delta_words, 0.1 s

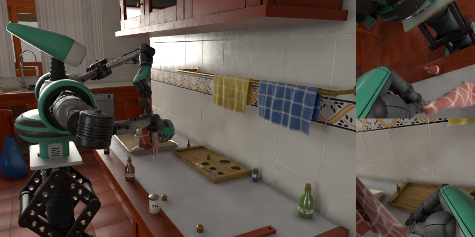R -85 376 1276, -30 68 67, 84 -13 52, 0, tips 12 46 124, 21 50 125, 1 52 126, -13 47 122, -27 49 110. L -156 226 1429, 35 94 4, 61 -26 75, 0, tips 12 -51 122, 22 -51 126, 5 -55 128, -12 -47 122, -28 -49 109. Base. Camera 591, 0 23 97, 100 1 0

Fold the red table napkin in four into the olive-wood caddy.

R right 13 up 16 near 17 tipnear 5 ccw 1 tipright 6t508538478i497478489m504488494r500501500l500500500 L right 5 down 9 away 1 tipnear 3 cw 4 tipright 3 open 1t507470481i497523488m500517491r500499500l500499500 B500500500
